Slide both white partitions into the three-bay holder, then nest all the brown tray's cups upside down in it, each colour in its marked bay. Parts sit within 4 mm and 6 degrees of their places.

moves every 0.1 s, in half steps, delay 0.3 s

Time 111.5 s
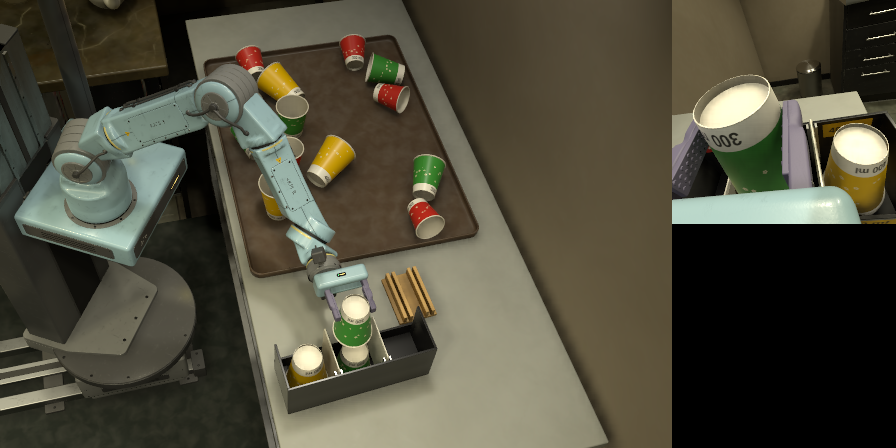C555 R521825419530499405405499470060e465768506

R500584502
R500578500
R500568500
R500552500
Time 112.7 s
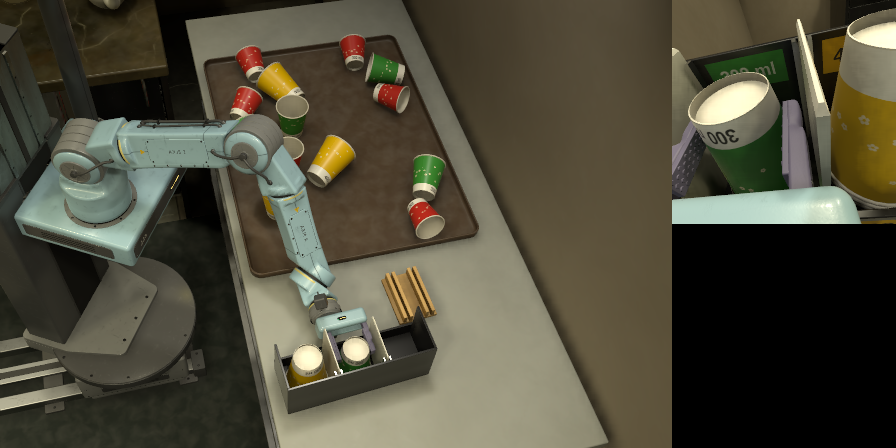C555 R523856416531499405405498469062e475791502

R498488500
R496470504
R495448514
R492434521e475438516
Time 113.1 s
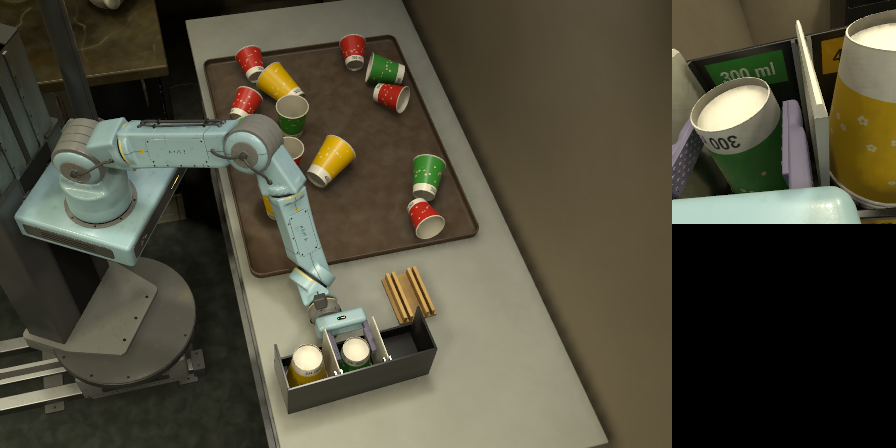C555 R522855416531499405405498469065e475790502

R492430523e473438516
R487436537e470436528
R477444566504500502500
R465464593513502507507
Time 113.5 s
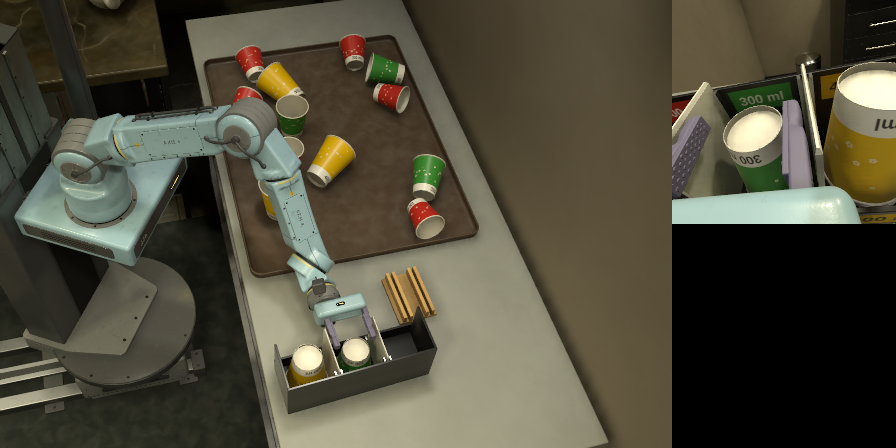C555 R521842420531499405405498469065e470778505

R456486610523504514500
R455506618534506520500
R453510620542508523500
R451510622548508525500
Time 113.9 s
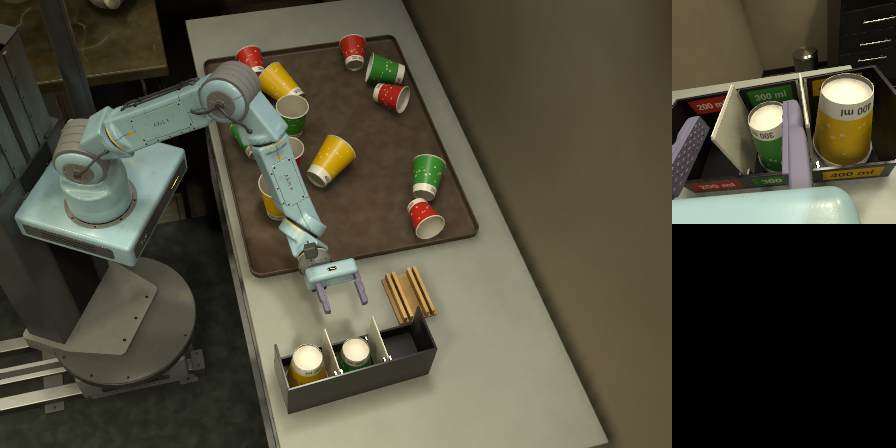C555 R514834438530510405405496470072e462763516

R449510624550506524500
R451510624548504525500
R451510628548504525500
R451510628550504524500
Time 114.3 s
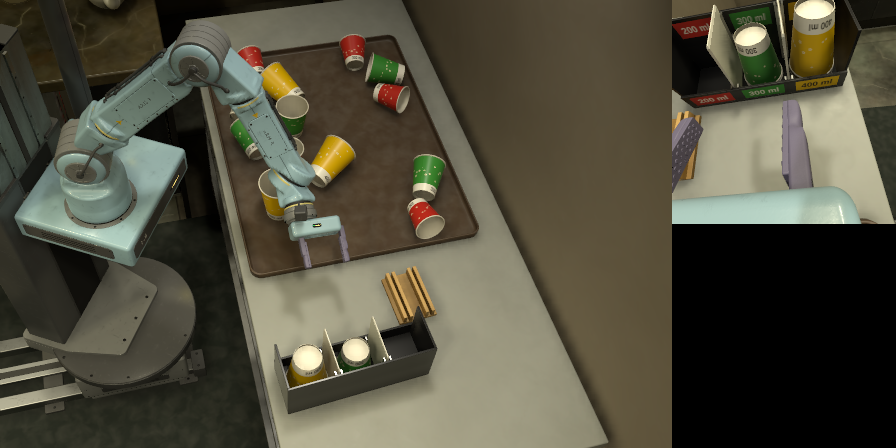C555 R503836464520545413405489472072e447747522

R449510628552504524500
R449508628552502522500
R451508630552502522500
R451506630552502522500
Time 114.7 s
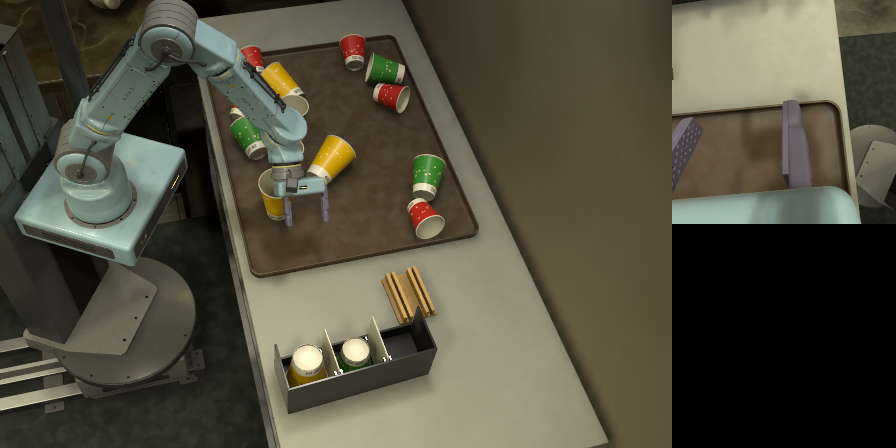C555 R492838492508575435407483469072e435738523

R451508630552500520500
R451512630552500520500
R452518632554500520500
R453526628549500516500
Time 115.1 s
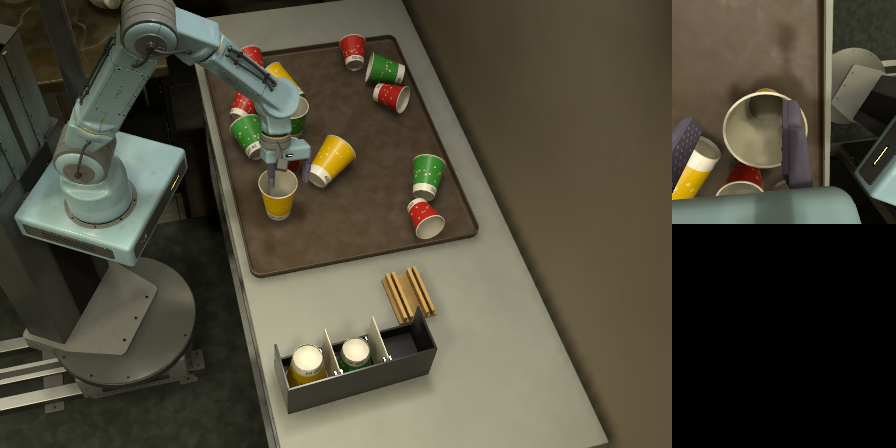C555 R482840520495594467409482462072e428735522

R455534620541502513500e531516488
R461538601529502510500
R472538576517502507500
R484528549
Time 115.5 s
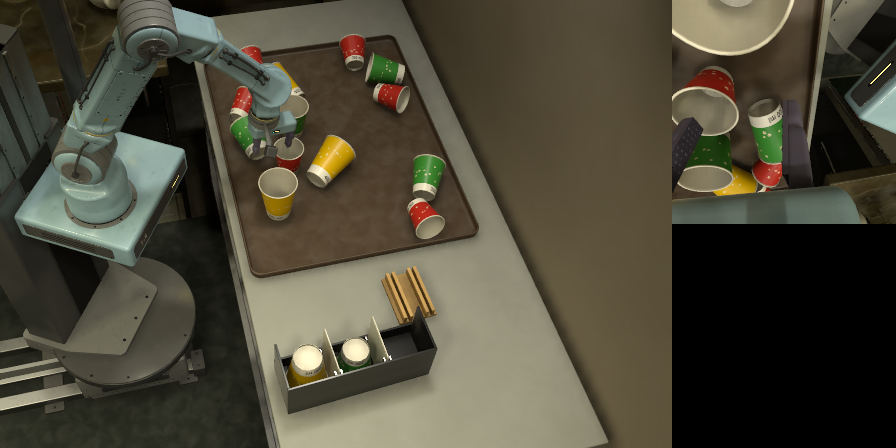C555 R471845547484599500412485455072e431736519

R494514523
R498502504502500500500
hold
hold
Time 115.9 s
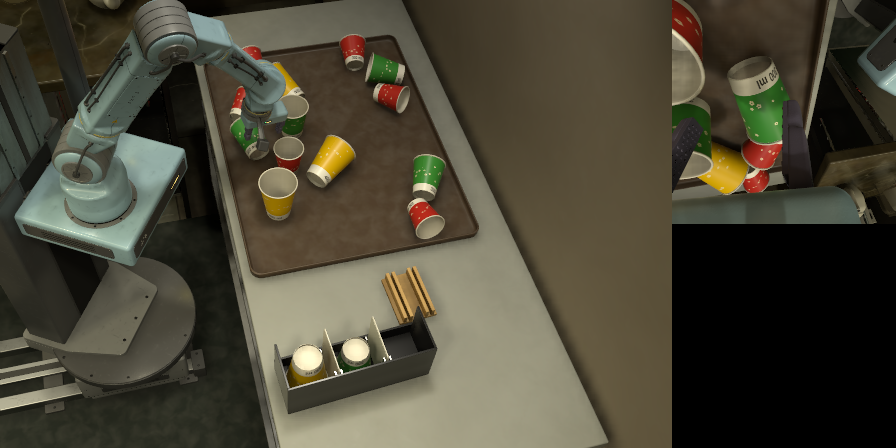C555 R467851559481598507412486455072e436739522

R491528515
R480558530
R478574530
R481574519
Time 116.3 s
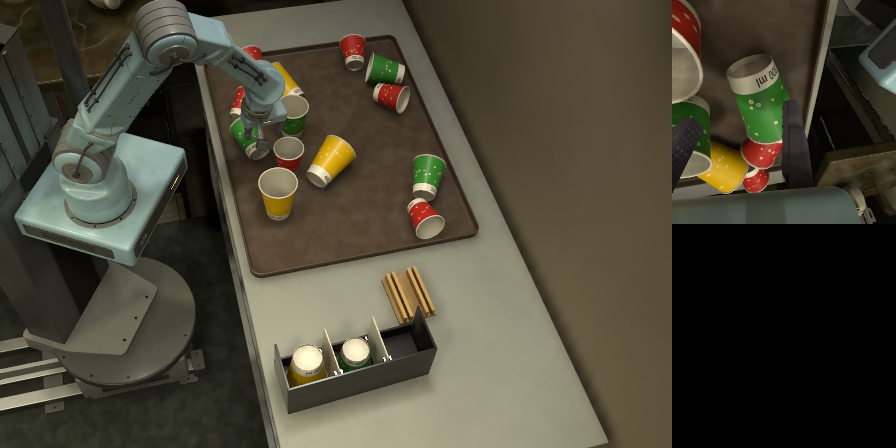C555 R467853560481598508412486455072e437740522

R491560511
R499542508
R500522504
hold
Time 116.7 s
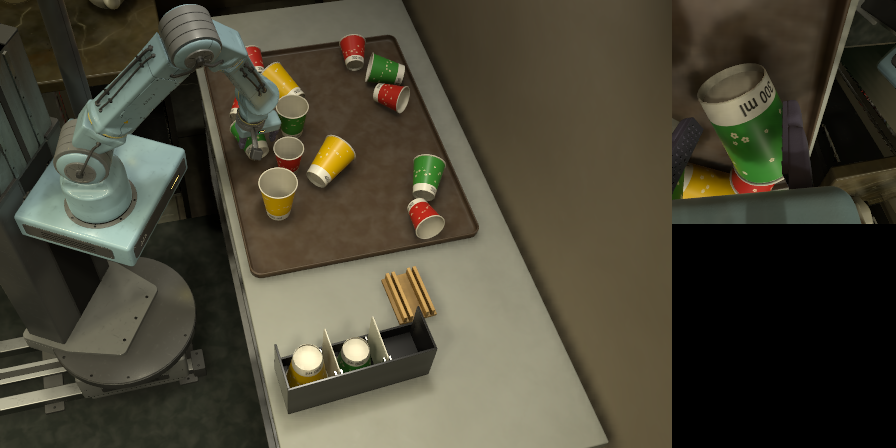C555 R463868565481598508412486455072e448748529

hold
R500498500500498500492
hold
hold
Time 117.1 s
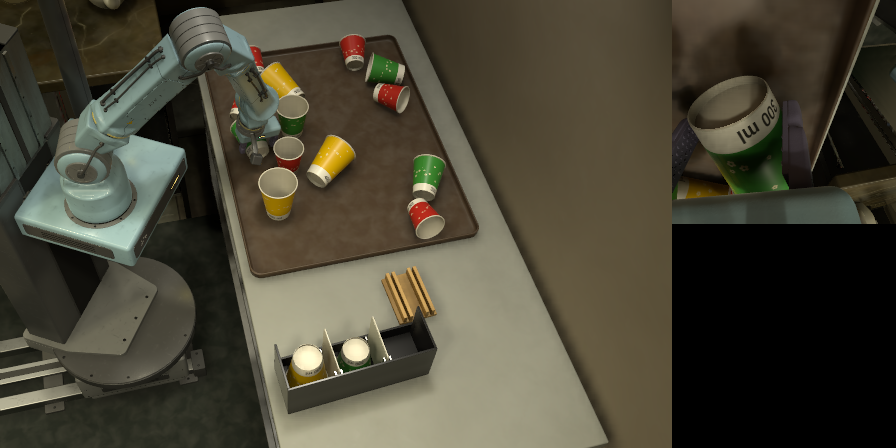C555 R463871565481598508412486455072e450750530

hold
R500500500500500500497
hold
R500500500500500500497
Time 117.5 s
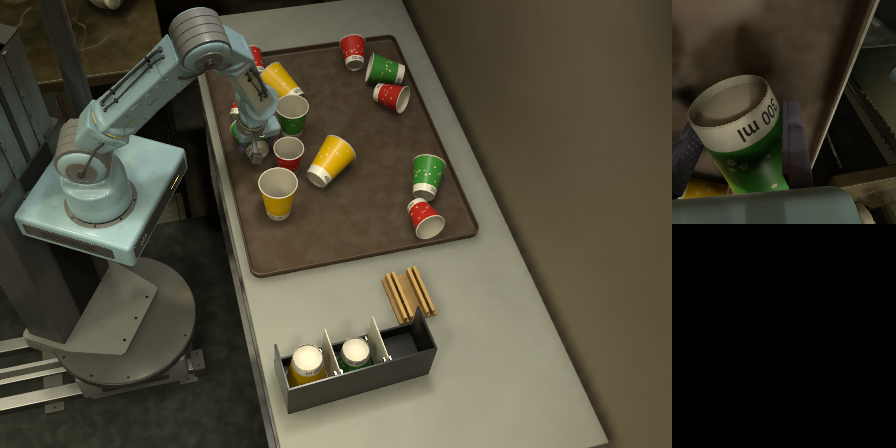C555 R463871565481598507412486454064e450750530

hold
hold
hold
hold
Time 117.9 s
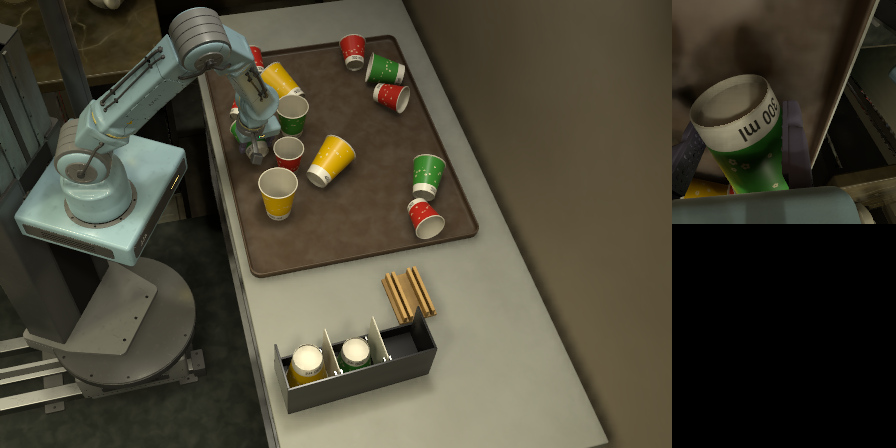C555 R463871565481598507412486454061e450750530

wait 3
R502464496
R503426492
R507398481496502496500
R514388469488502495500
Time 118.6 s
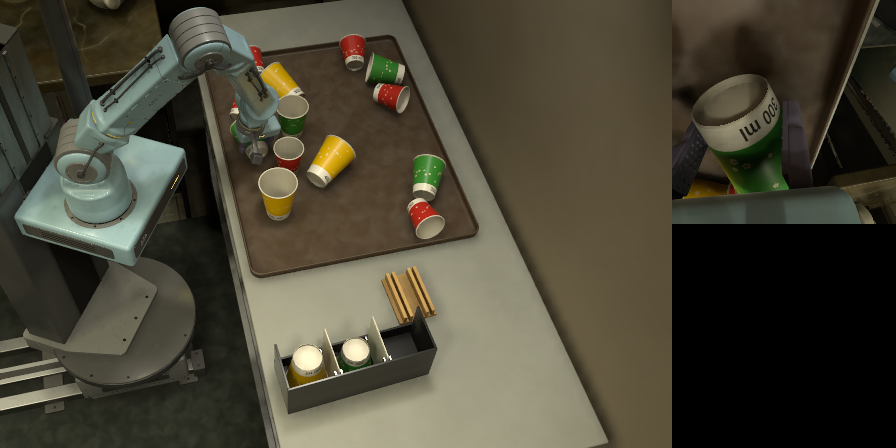C555 R463868565480598507412486454060e448748529

R519388453475500494500
R525394436465500491500
R536414415459502487500
R542436395455502485500
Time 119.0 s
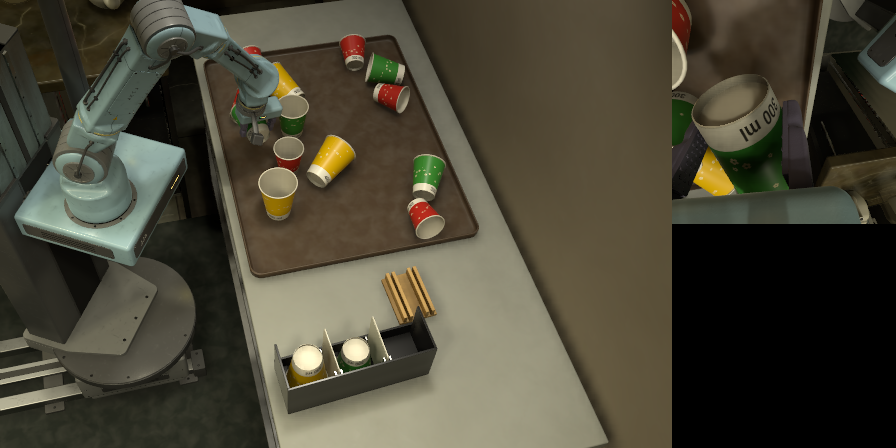C555 R466845558484599498411485456060e430735525

R549456382453502483500
R551472378455500483500
R553484374455500483500
R553492374454500481500
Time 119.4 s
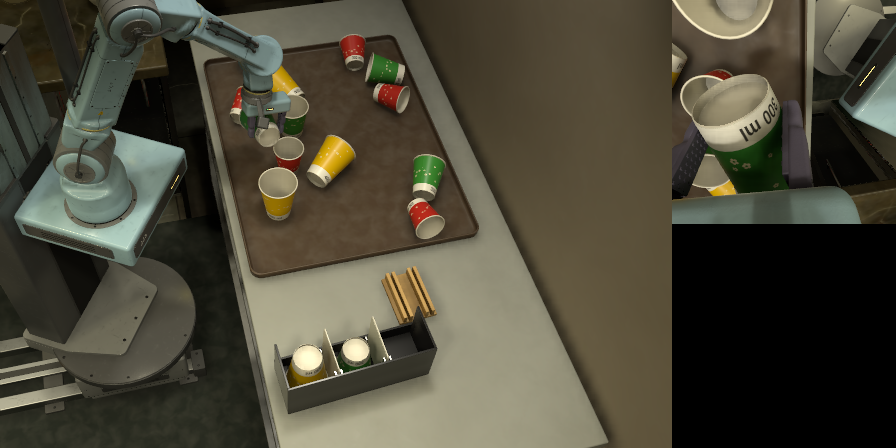C555 R474830537495594468409482463060e419730526

R553496376454498479500
R553496376454498479500
R553496376456498479500
R553496376456498479500
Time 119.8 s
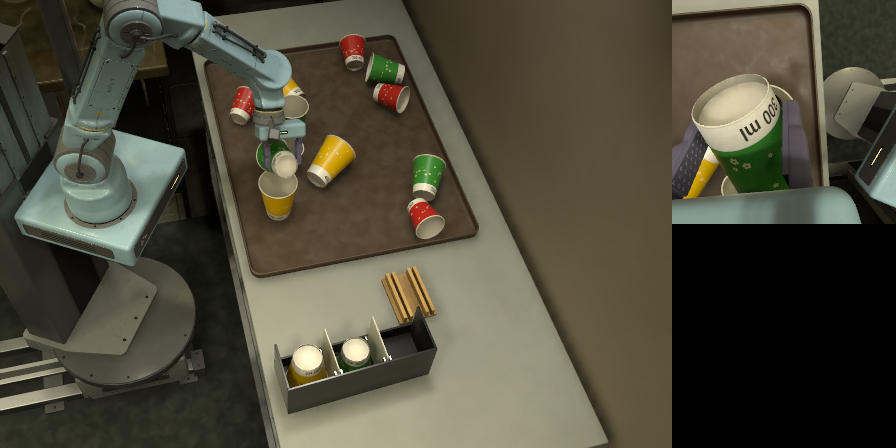C555 R485827510506579439406483469060e423732525

R551496378456496479500
R553496378456496477500
R551496380456496477500
R551494380456494477500
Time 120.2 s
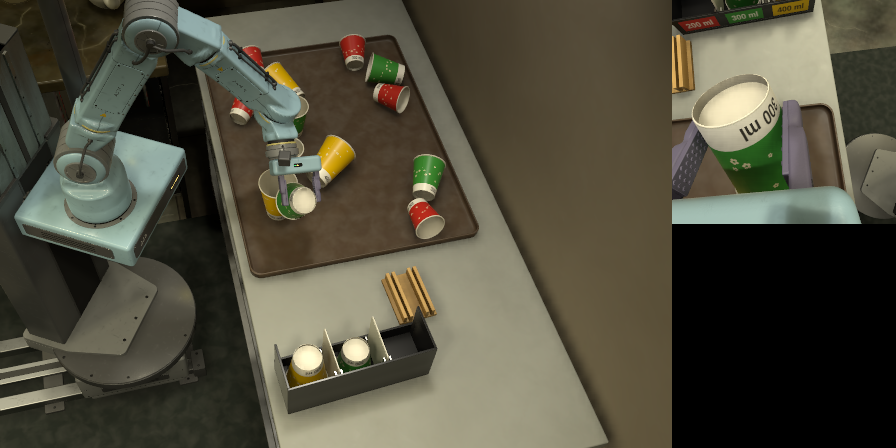C555 R496825483517554417404488473060e433737523

R551494382458492479500
R551494380460492479500
R550498384467494482500
R546500392475494488500
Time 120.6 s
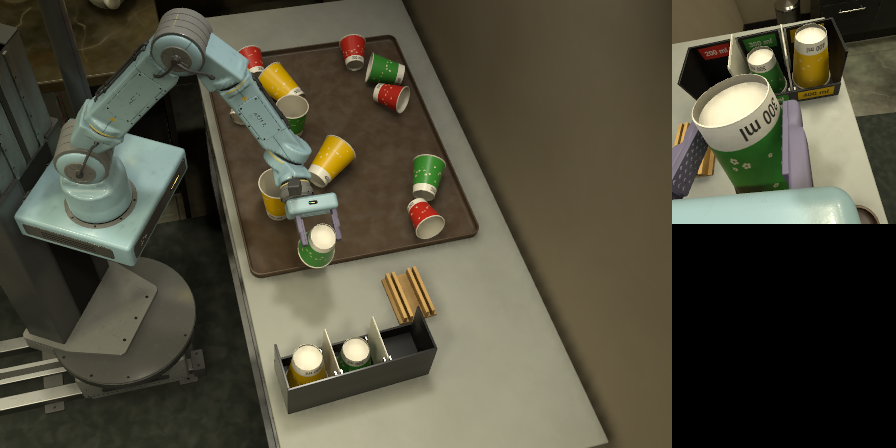C555 R506823457526522406404496473060e446747520

R538500413483496493500
R527502434492498497500
R515502465
hold
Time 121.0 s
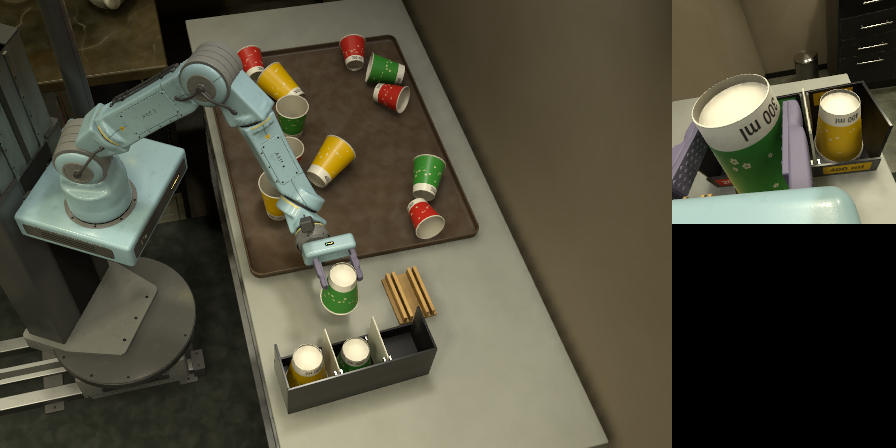C555 R516822434530501404404500470060e458758512

hold
R500502500
hold
hold
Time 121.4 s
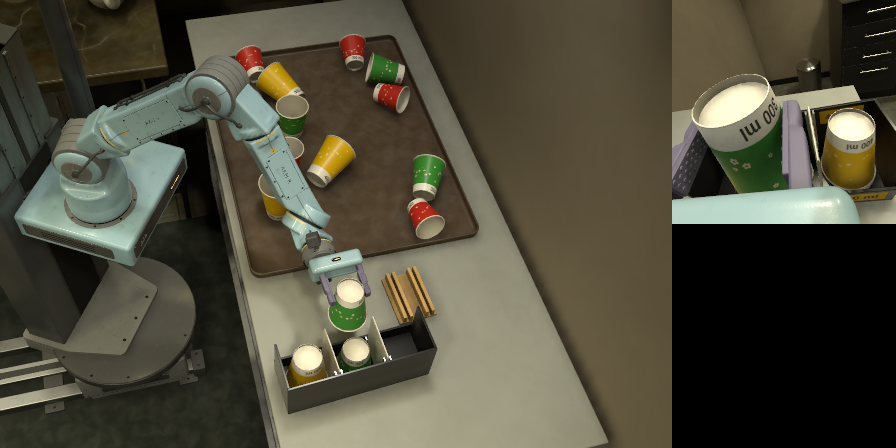C555 R518822430530500405405500470060e459760510

R508504475
R518508449
R521518434e515532455
R520528440498498502500e519538454
R513552463e526546468
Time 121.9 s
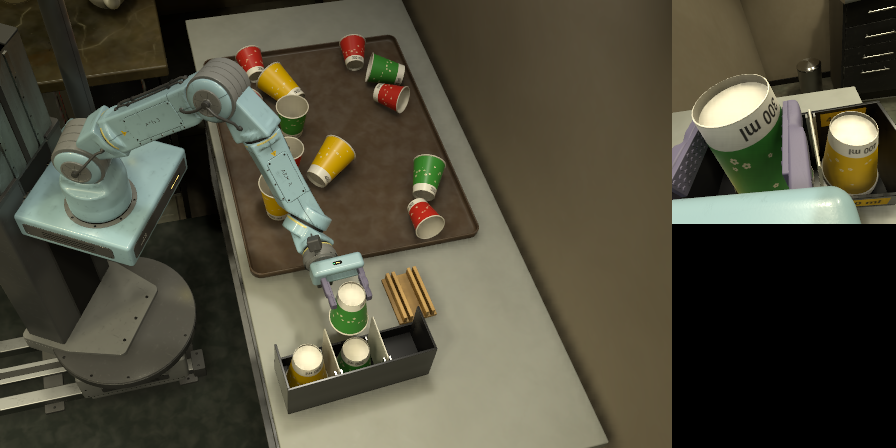C555 R520823424530500405405500470060e460763506

R505574486500500500500
R502584500
R500582500
R500572500
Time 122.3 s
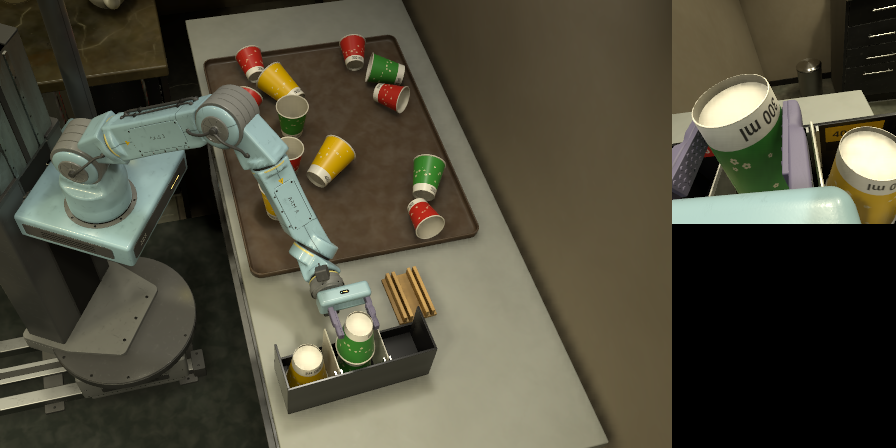C555 R522834416530499405405499470060e466772499

R500562502
R500548500
R500534500
R498518500
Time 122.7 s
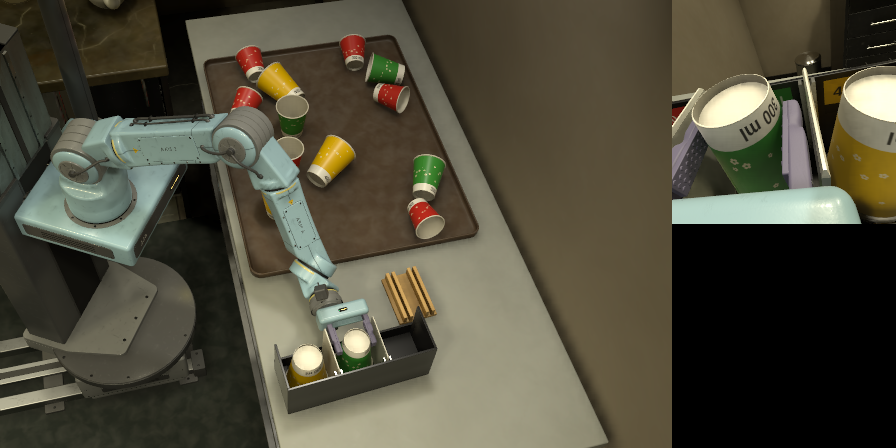C555 R523850416531499405405499469060e472784498

R500508502
hold
R500500500
hold
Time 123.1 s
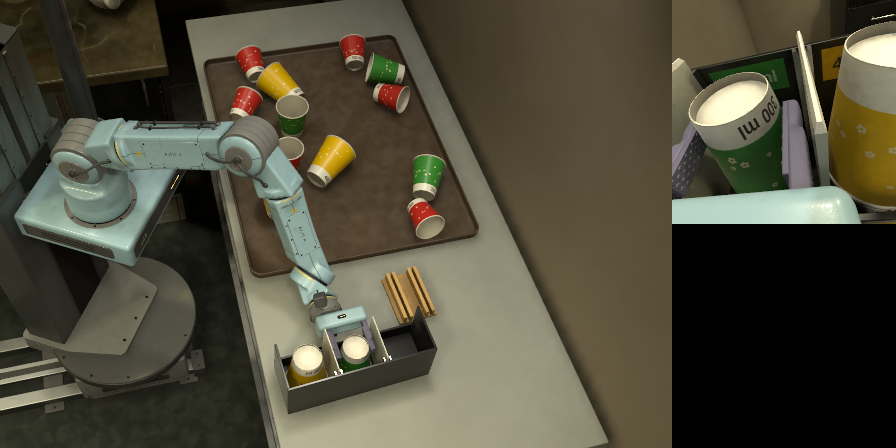C555 R522854416531499405405499469061e473788498

R500500500500500500503
hold
hold
R500494500
R498486500
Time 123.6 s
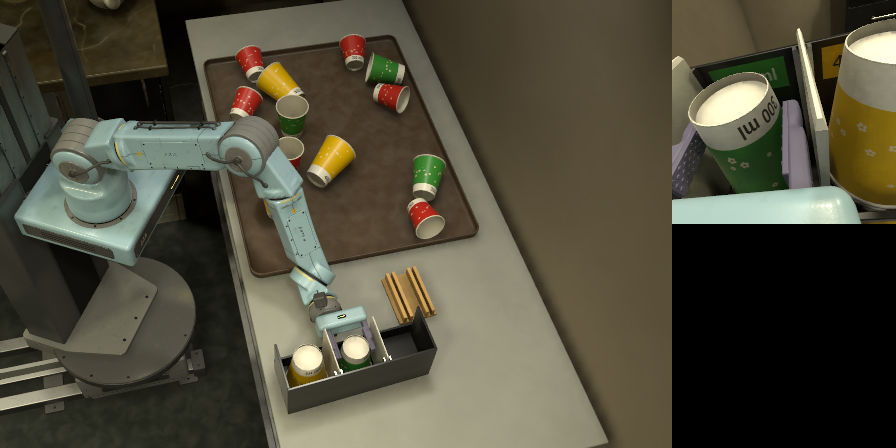C555 R522854416531499405405499469064e473788498

R494470504
R493450515
R493440521
R493438521
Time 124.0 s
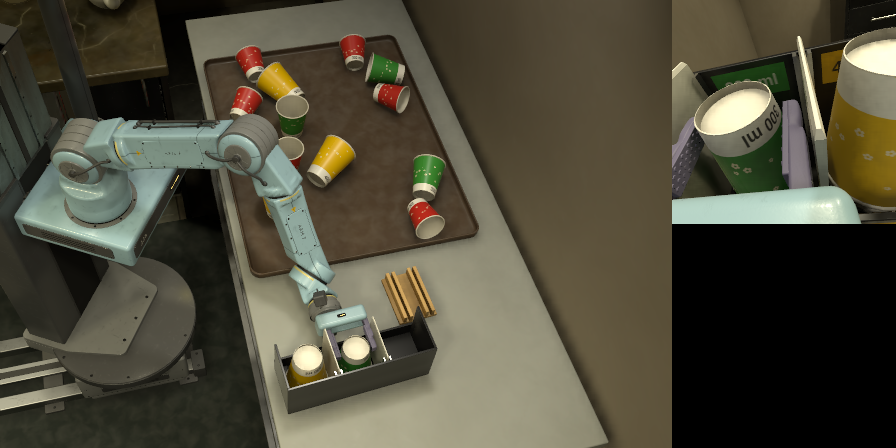C555 R522851416531499405405499469064e472785499

R491448545504500500500
R488458581510502499506
R486480611528504498500e459426541
R485500623550506494500
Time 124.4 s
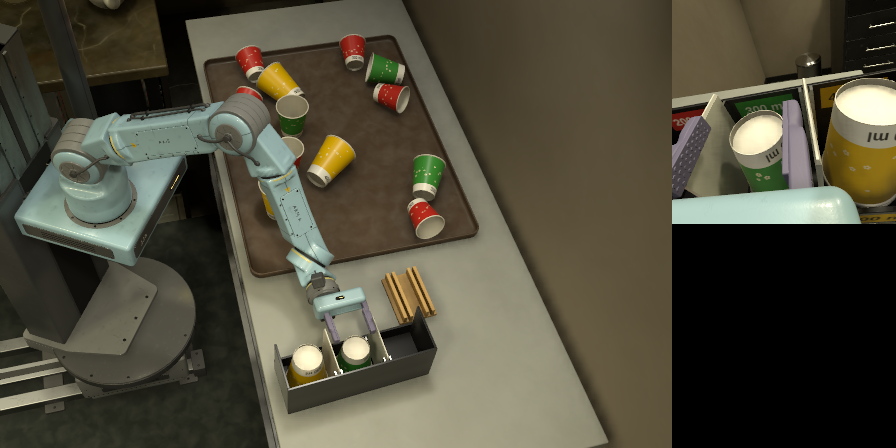C555 R520839422531500405405500469064e467773504

R483510628568510493500
R484518634576516494500
R486520629574518497500
R485518625570520497500
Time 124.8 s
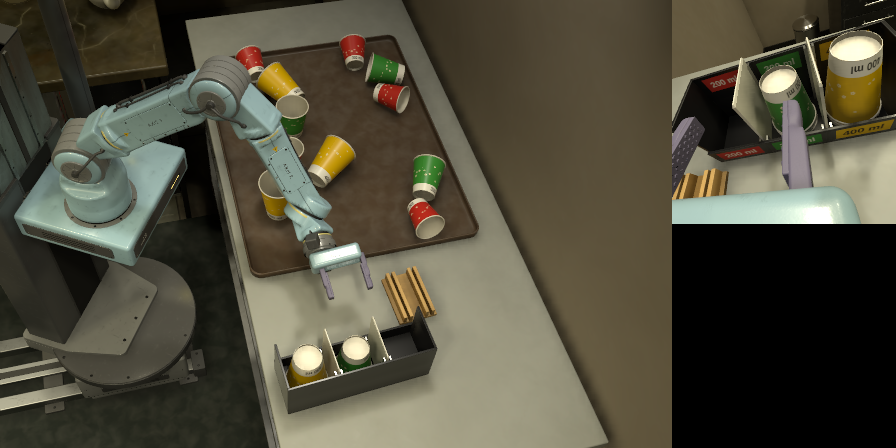C555 R517837448527530409404512475070e456757511

R485516625570524499500e464474475
R485516627572528503500
R484516632573530507500
R484514640573532509500
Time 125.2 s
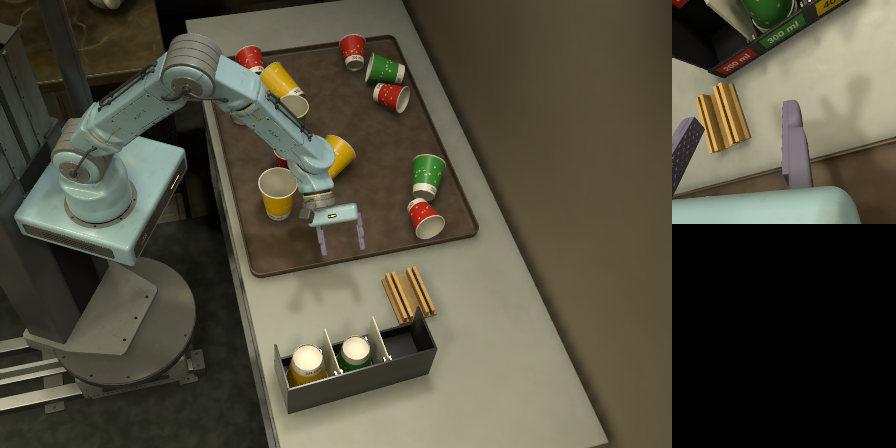C555 R514841476517572433402522499070e446747509

R483514644573534513500
R483512644573536517500
R483508644570536519500
R484506636560532522500e525534464
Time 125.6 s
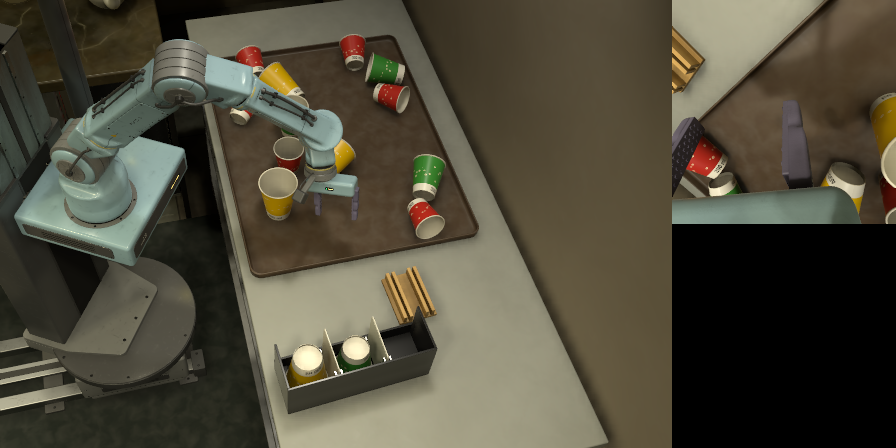C555 R510844505501597477405508530070e445747502

R487506621547526519500e528534476
R491504595529516512500e522522496
R493502567512508505500e515512509
R497502534e508506505
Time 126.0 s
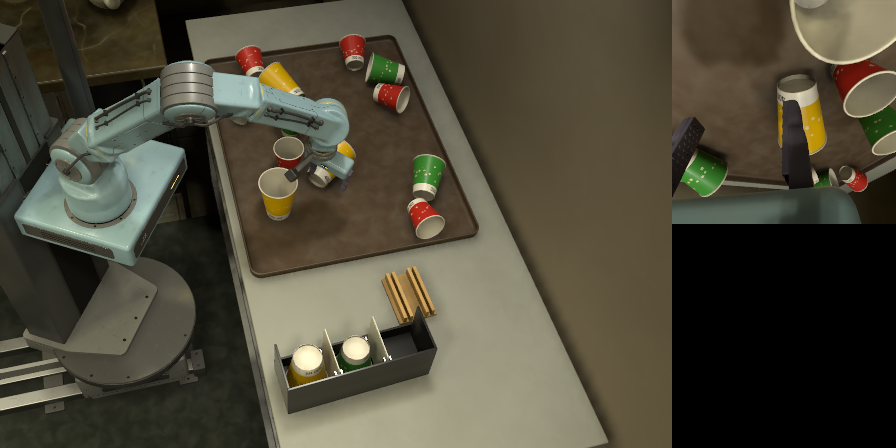C555 R507846534488597521415479549070e449753496

R501502508502502502500e504504500
Re502502498
hold
R498508502
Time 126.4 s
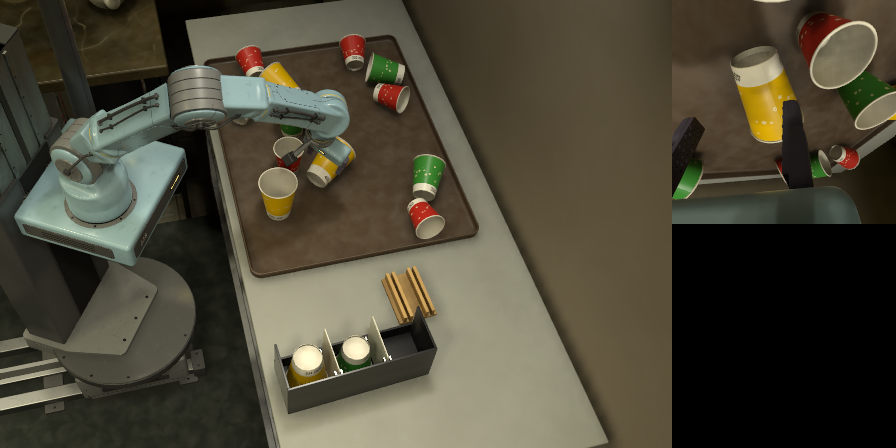C555 R506846543486595527418474550070e451755498

R496532506
R493556515
R490570521
R490572521502500500500
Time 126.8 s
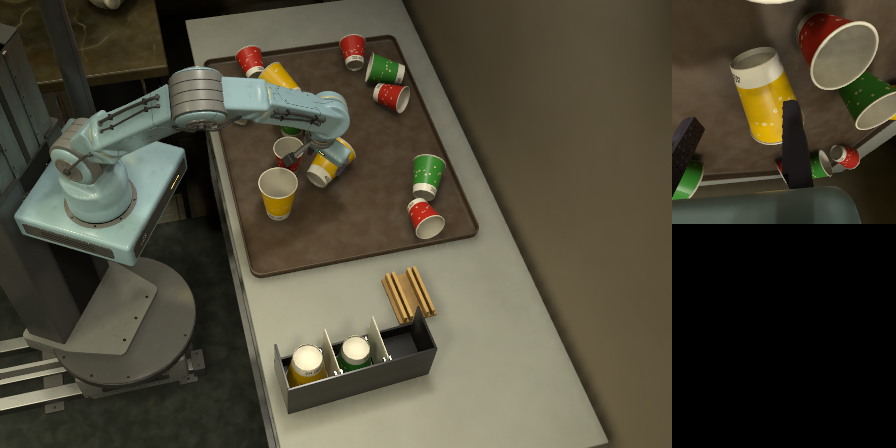C555 R505849544486595527418473550070e453756498

R491566519
R493554515
R497540508
R500528502
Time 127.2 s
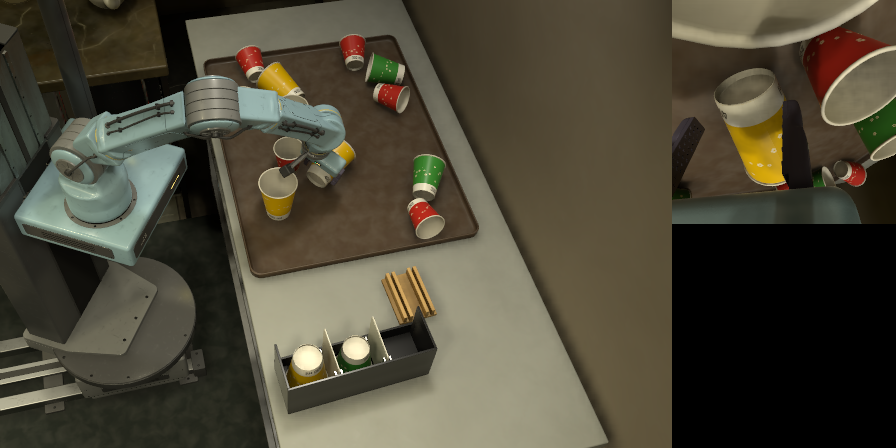C555 R503864548485595528418473550070e459763499

R502512500
hold
R500500500500500500492
hold
